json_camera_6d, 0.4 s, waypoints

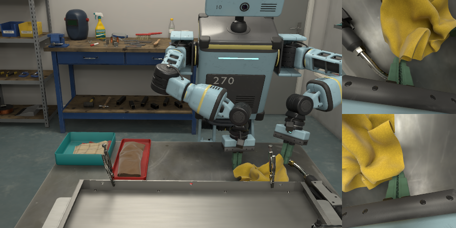R 241 196 1283, -1 94 34, -99 3 -10, 2. L 412 167 1257, -21 97 14, -72 -25 65, 4. Base. Camera 659, 1 -93 -36
{"right": {"position": [0.241, 0.196, 1.283], "rotation": [0.106, 0.339, -0.935, -0.994, 0.025, -0.104], "gripper": 0.002}, "left": {"position": [0.412, 0.167, 1.257], "rotation": [-0.664, -0.033, -0.747, -0.718, -0.251, 0.650], "gripper": 0.004}, "base": [0.000, 0.000, 0.000]}

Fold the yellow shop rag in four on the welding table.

{"right": {"position": [0.239, 0.197, 1.286], "rotation": [0.105, 0.340, -0.935, -0.994, 0.025, -0.103], "gripper": 0.005}, "left": {"position": [0.412, 0.167, 1.257], "rotation": [-0.664, -0.032, -0.747, -0.718, -0.251, 0.650], "gripper": 0.006}, "base": [0.000, 0.000, 0.000]}
